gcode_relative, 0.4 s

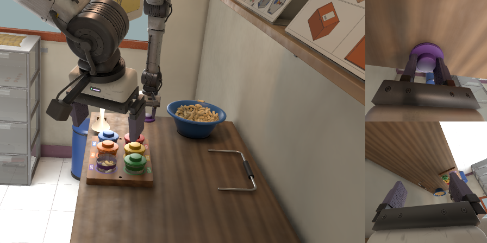R 255 -506 472, 2 31 -95, -100 7 0, 94. L 5 608 21, 0 0 -100, -93 -36 0, 38. Base. Camera 503 -1142 775, -17 91 -39, 96 24 13

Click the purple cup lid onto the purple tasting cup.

T2 G91 G1 X-0.4 Y0.4 Z31.3 A0.0 B0.0 C0.0 S34.8
